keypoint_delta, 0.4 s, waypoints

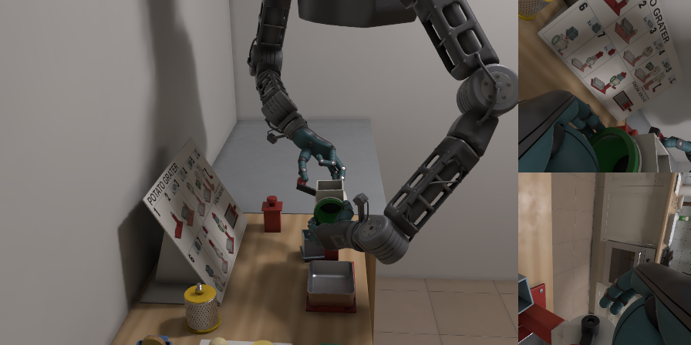R 126 537 1276, -2 57 -82, 96 25 15, 67, tips 10 7 124, 24 89 126, 6 90 125, -10 40 66. L 139 568 1149, 12 1 99, 86 -51 -10, 70, tips 19 -8 124, 20 -93 125, 3 -93 125, -12 -87 122. Base. Camera 749, -2 37 93, 100 5 0

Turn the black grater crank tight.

R502498500487497499513504503t511489500i500503500m500502500r500500500 L499500501489508500513492499t498491500i500505501m501503500r500501500 B500500500
